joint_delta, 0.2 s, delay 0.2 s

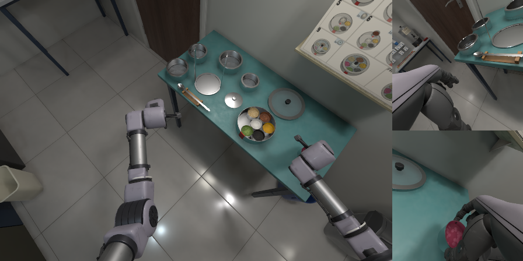R joints -27 34 107 -7 -78 96, 284 -531 891, 0 0 -100, 20 -98 0, 34, tips 14 12 124, 23 78 126, 5 44 66, -12 42 58, -27 39 53. L joints 26 -13 63 164 53 -172, 621 35 892, 0 0 -100, -100 -1 0, 96, tips 15 12 123, 26 -105 124, 5 -106 125, -16 -106 122, -40 -102 103. Torso joints 587. Base. Camera 214 -15 1674, 35 -9 -93, -26 -97 0

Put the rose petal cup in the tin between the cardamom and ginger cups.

R632375495421463305485t501510499i499490498m500501498r500501499l500501499 L500500499500500500500 B500500500
